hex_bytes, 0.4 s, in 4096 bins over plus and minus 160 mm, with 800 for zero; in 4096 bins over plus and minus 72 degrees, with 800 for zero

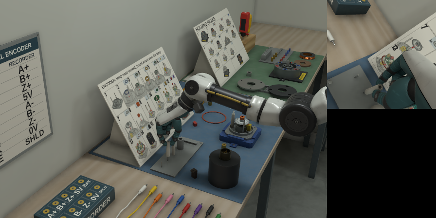R 16 718 1145, 0 100 0, -100 0 -3, 1, tips 15 34 124, 16 56 125, 6 44 67, -10 40 59, -21 39 54. Base. Camera 797, 0 46 89, 100 0 0

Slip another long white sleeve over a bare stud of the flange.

77C6CD602800800800FFF8008008008008008008018027D880280A7ED7F08167DB800800800
